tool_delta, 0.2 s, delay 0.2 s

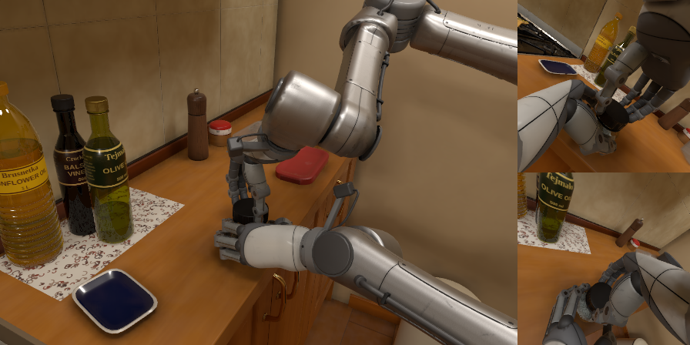R -3 351 559, 0 100 -1, -43 0 90, 52, tips 13 13 134, 25 80 135, 7 83 135, -11 76 131. L 2 391 558, -24 40 88, 96 -1 27, 62, tips 12 -10 134, 25 -85 136, 7 -90 135, -11 -88 131. Camera 429, 2 46 89, 100 -5 0

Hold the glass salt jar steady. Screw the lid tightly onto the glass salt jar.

R497502502499499589485t500540489i498477493m500488496r500494499 L501500500500500500484t504458491i498524495m500515497r500506500
